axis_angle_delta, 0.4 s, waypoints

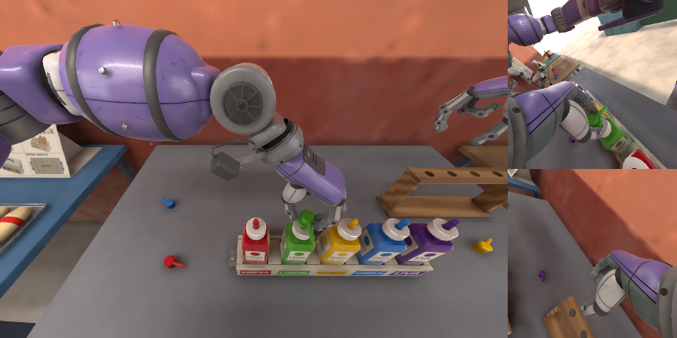R 489 -442 288, 0 0 -100, 87 49 0, 46, tips 15 16 124, 24 77 125, 6 77 125, -10 40 66. L 326 -92 218, -2 -3 -100, 28 96 -4, 26, tips 15 -26 124, 24 -67 125, 6 -68 125, -10 -43 56. Base. Head 0 45. Camera 176 0 488, 71 0 -71, 0 -100 0

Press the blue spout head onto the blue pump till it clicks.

right position: 0.0 0.0 0.0; gripper: 4.6; thumb: 0.0 0.0 0.0; index: 0.0 0.0 0.0; ring: 0.0 0.0 0.0
left position: 1.5 1.8 4.0; rotation: 0.16 -0.09 -0.98 10.4; gripper: 3.3; thumb: 0.0 0.4 0.0; index: 0.0 -0.3 0.0; middle: 0.0 -0.3 0.0; ring: 0.0 0.2 0.8
base: 0.0 0.0 0.0
